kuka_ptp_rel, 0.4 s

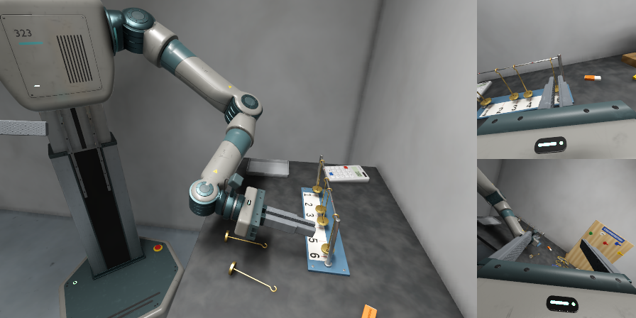R joints 22 14 5 133 -104 77 -43, 548 -87 390, 46 88 -7, 83 -40 40, 128. L joints 52 35 -83 87 -16 -98 -73, 742 394 99, 67 71 -21, 72 -69 -3, 10. Torso joints 829. Camera 1058 -3 541, -74 47 -47, 54 84 0

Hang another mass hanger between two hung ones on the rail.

R: PTP_REL {A1 -0.05, A2 -0.02, A3 -0.01, A4 -0.01, A5 -0.01, A6 -0.02, A7 -0.07}
L: PTP_REL {A1 2.26, A2 0.05, A3 5.18, A4 6.86, A5 16.42, A6 -1.57, A7 -6.49}
L: GRIP(9.8)
